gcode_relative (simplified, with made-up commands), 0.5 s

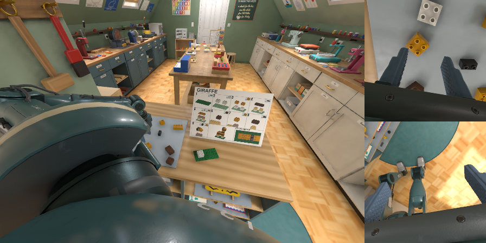R 379 -263 315, 0 0 -100, 0 -100 0, 110. L 212 529 86, 0 0 -100, 84 54 0, 50. Base. Head 50 41. Camera 83 65 579, 48 58 -66, 77 -64 0

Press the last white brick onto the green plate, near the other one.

T2 G91 G1 X-31.2 Y40.4 Z-18.4 A0.3 B-0.1 C-4.3 S50.3
